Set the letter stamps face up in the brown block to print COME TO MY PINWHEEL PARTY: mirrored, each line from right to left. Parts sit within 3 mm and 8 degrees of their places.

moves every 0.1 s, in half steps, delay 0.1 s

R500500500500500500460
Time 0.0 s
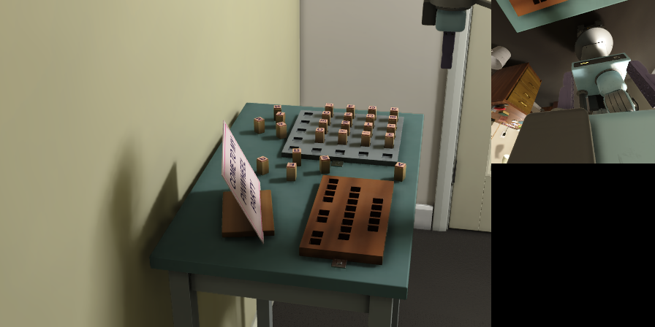C527 R578604532500600500526500597072e656531546

R499500503500498500460
R500502507500496500460
R499506517500494500466
R496512528500490500500
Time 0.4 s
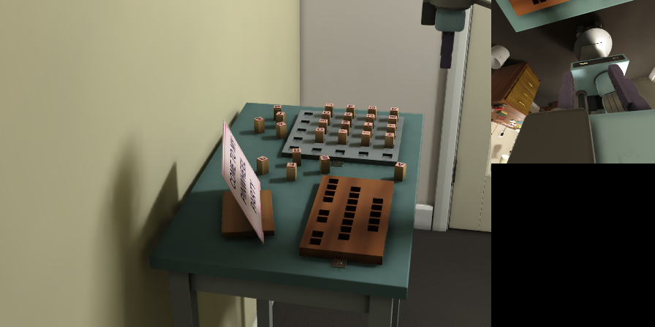C527 R577604533500600500524500597041e655531546

R494518541500484500500
R491524552500478500500
R491530563500474500500
R488534574500470500500
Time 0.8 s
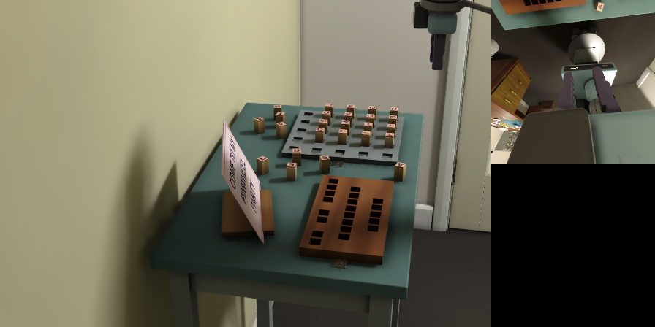C527 R576608543500600500510500599027e654531547

R486538583500466500500
R485542593500462500500
R486544594500462500500
R487544596501462502500
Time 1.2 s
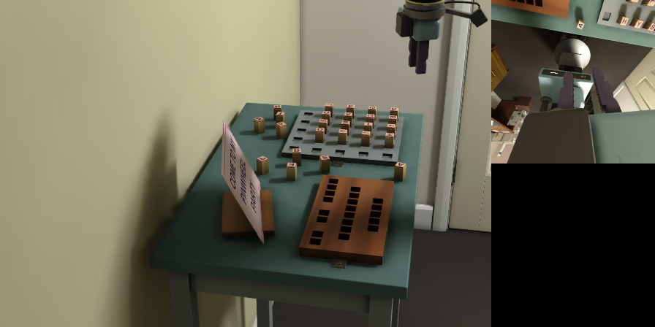C527 R573617562500600500484500599027e648532550

R486544594501462502500
R486546597500460500500
R485544593500462500500
R487542587501464502500
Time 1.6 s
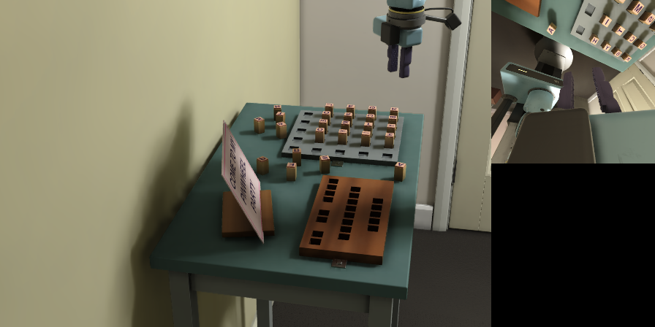C527 R571626580500600500460500592027e638535556

R488536577501468502500
R490534566500474500500
R491530554500478500500
R492526542501482502500
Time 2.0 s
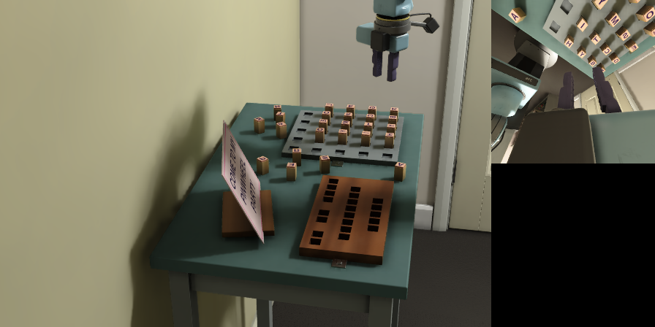C527 R568634597500600500439501579027e629539564

R495520531501488502500
R498512520500492500500
R499506510
hold
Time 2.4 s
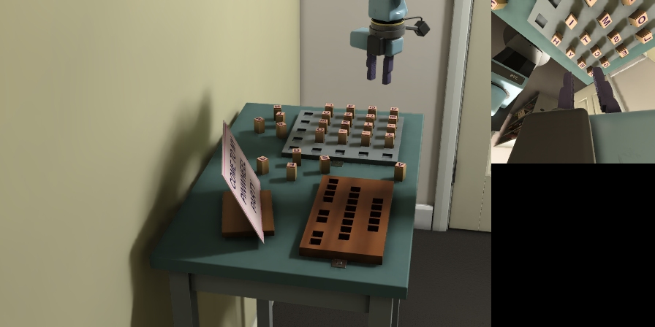C527 R567639605500600500431500572027e625542569

hold
R500502500
R500508504500494500500
R499520510500484500500
R500534519500474500500
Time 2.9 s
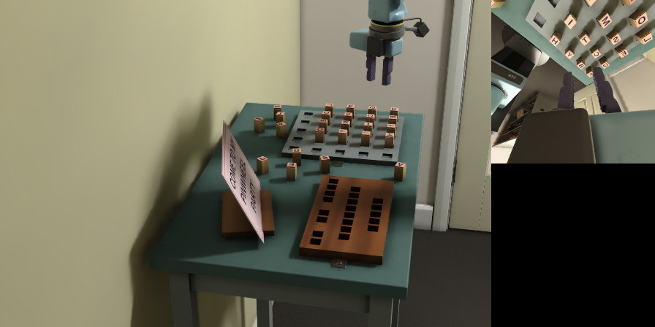C527 R567639605500600500430500572027e625542570

R499544526500466500500
R498552536500464500500
R496556540501462502500
R496554537501462502500
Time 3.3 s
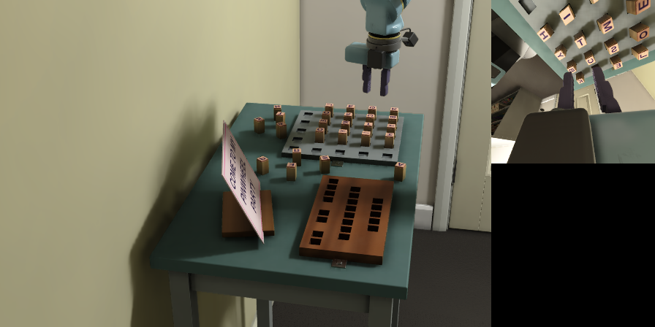C527 R567649611500600500415500553027e621546576

R498550532501462502500
R497538523500472500500
R499524514500480500500
R500510507
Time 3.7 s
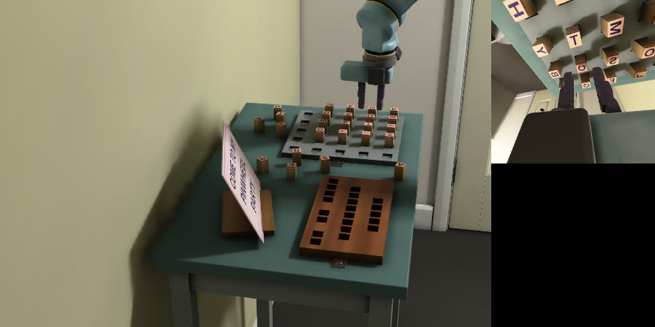C527 R567658617500600500405500531027e617552585

hold
hold
hold
R499512498
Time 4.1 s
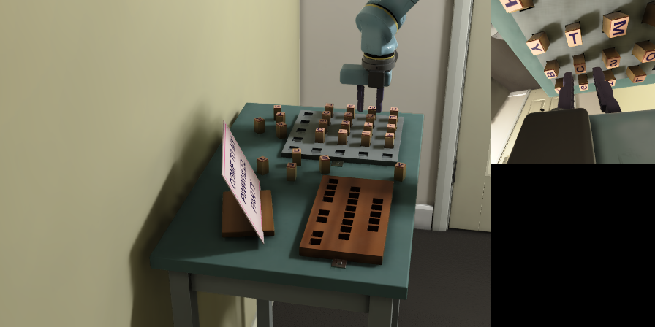C527 R566661619500600500403500525027e616553586

R499526498
R499528498
R498522501500500500484
R497514502
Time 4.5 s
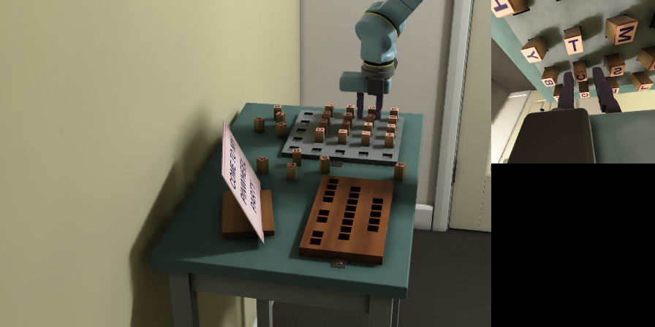C527 R566665618500600500403500525027e614555587

R497506502
hold
hold
R500486500
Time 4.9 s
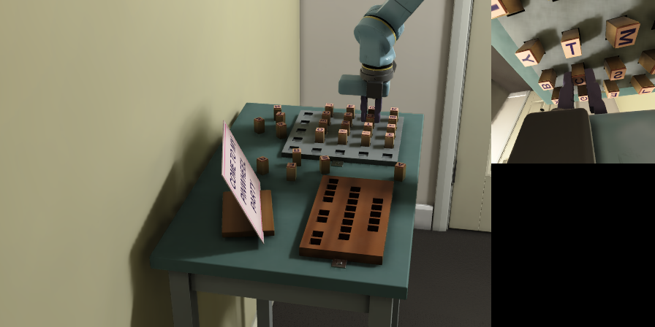C527 R566666618500600500403500525016e613556588

R499470498500500500490
R496460493
R494460485
R489466469
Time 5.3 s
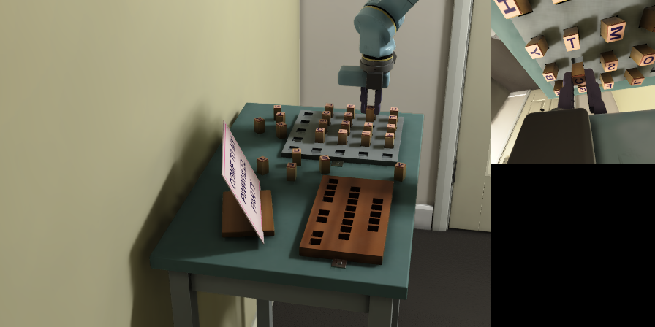C527 R565660617500600500403500525016e616553586

R480474451
R470488430
R463496415
R461500407
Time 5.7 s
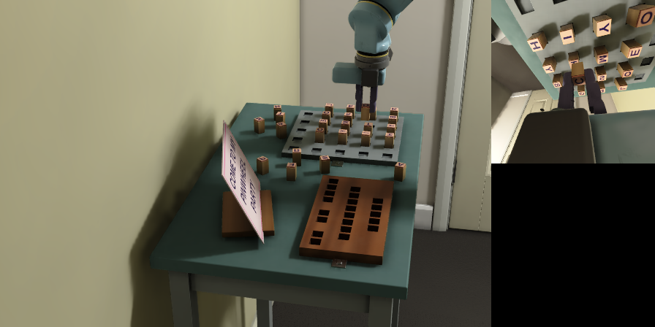C527 R560656605500600500403500525016e616550579

R459500403e476500447
R458500402
R459500403
R458500402
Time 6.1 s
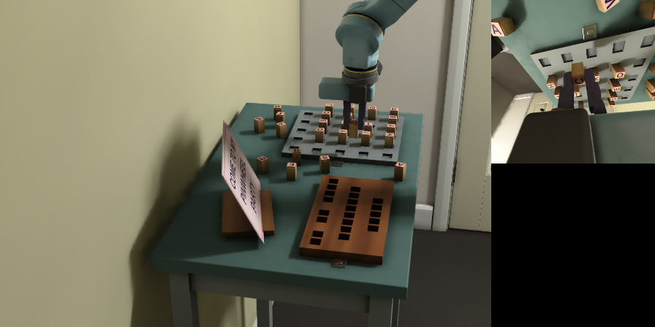C527 R551655585500600500403500525016e611550569

R459502403
R462500413
R468500423
R474502441
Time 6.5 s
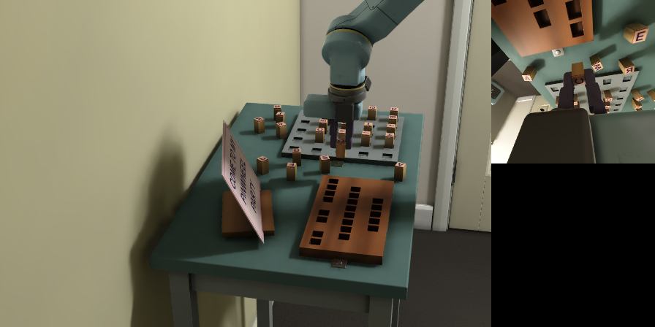C527 R542655565500600500403500525016e606552559

R482506457
R489508478
R498508492
R499506498
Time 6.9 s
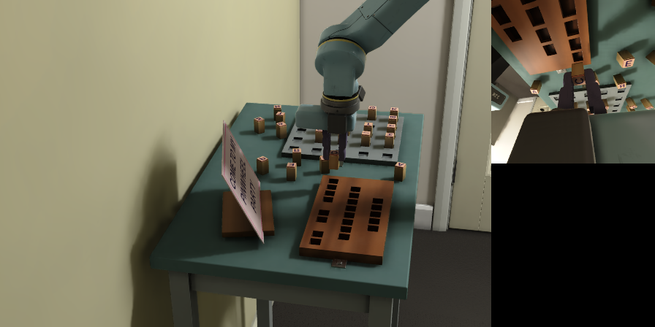C527 R539657557500600500403500525016e603554554

hold
hold
hold
R500516500
R500530500
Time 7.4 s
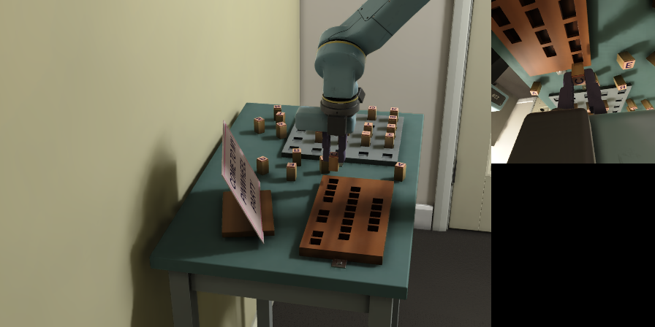C527 R539657557500600500403500525016e603555554

R498530501
R498520501
R500518500
R500520500
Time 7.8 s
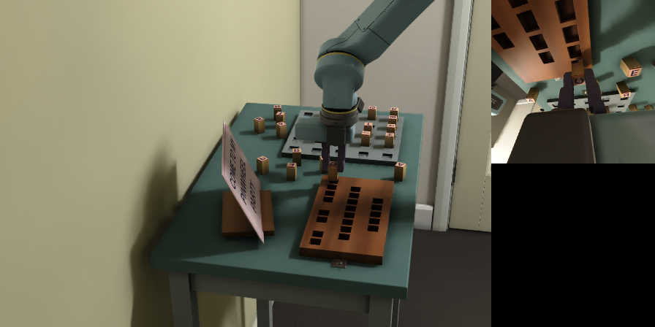C527 R539663557500600500403500525016e600557555

R500528500
R500536500
R500520500502500499500
R503502501
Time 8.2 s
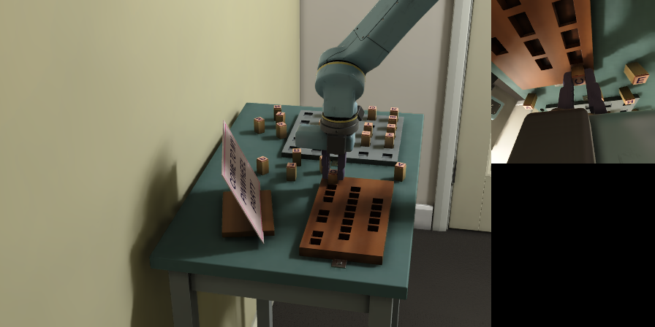C527 R539667557499600500403499525016e598559555

R503500501
hold
hold
R503500501499500498511
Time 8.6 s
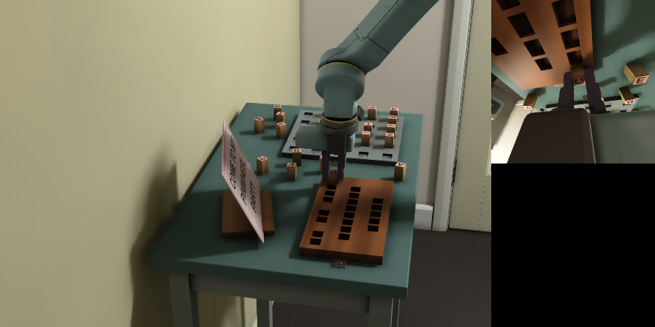C527 R539667557499600500403499525016e598559555

hold
hold
hold
R500494500
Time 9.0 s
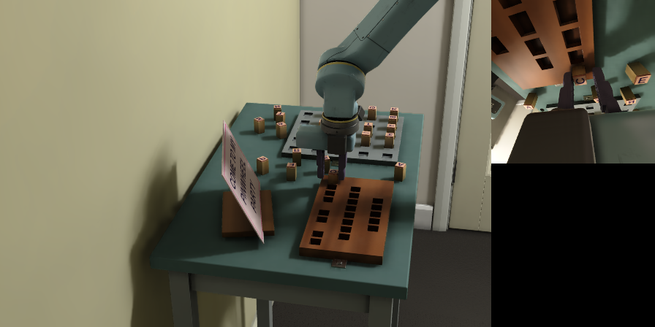C527 R539667557500600500403500525027e598559555

R502482499
R503474505501506502500
R503472517500516500500
R502478534500526500500
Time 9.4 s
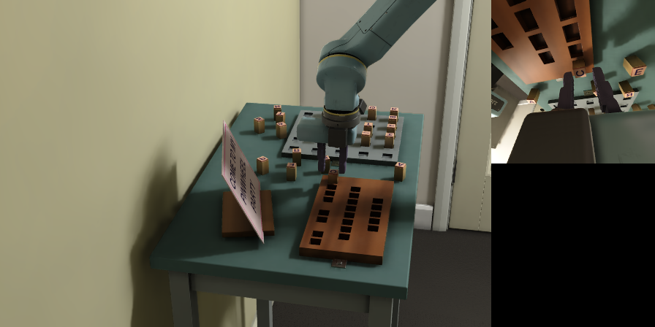C527 R540663558499600500404499528027e600557555

R500488551500540500500
R500496567500552500500e499502510
R501500583500560500500
R500500593500562500500
